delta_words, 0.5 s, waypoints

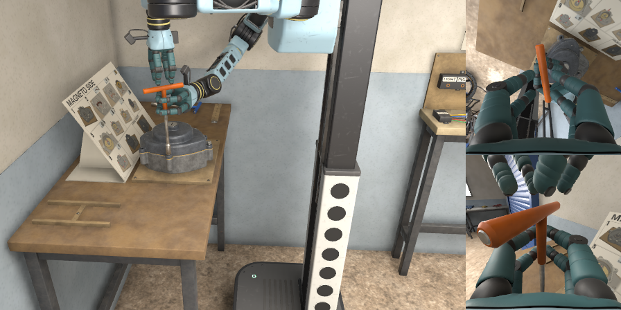R -204 429 1093, -57 -1 -82, -82 -1 57, 0, tips 18 -8 130, 19 5 131, -19 6 130, -19 -7 131. L -193 348 1101, 0 100 1, -37 -1 93, 23, tips 19 19 131, 19 -20 131, -19 -20 131, -19 19 131. Base. Camera 1520, 0 47 88, 100 0 0

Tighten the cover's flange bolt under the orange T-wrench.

Rt500502500i500497499m500497499r500504498 L left 2 down 17 away 2 ccw 9t500501500i500500500m500500500r500500500 B500500500
